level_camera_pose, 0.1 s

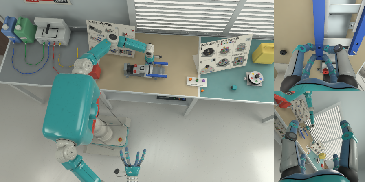R -100 1282 93, 0 7 100, 93 -36 2, 126, tips 0 -73 123, 72 0 123, 0 72 123, -72 0 123. L 7 1728 862, 1 100 1, 63 0 -78, 25, tips 0 19 122, 20 0 122, 0 -19 122, -19 0 122. Base. Camera 1814, -6 94 33, 100 6 0
R475821273500507600593464502126t500500500i500500500m500500500r500500500 L502932465501600501563500422025t500500500i500500500m500500500r500500500 B500500500

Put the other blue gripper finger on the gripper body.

L502933465502600501563500422010t500478486i470498480m501534475r533498478
